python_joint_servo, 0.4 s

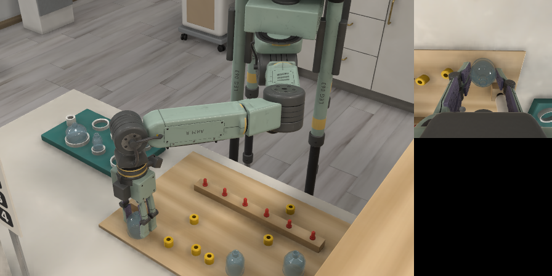R joints -18 103 90 72 78 94 145, 804 -202 44, 0 0 -100, -34 -94 0, 50. Torso joints 618. Camera 1576 190 883, -78 -23 -58, -28 96 0
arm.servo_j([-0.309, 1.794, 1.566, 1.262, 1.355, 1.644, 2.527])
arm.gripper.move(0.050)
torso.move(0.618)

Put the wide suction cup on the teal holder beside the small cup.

arm.servo_j([-0.303, 1.818, 1.549, 1.243, 1.339, 1.671, 2.534])
arm.gripper.move(0.041)
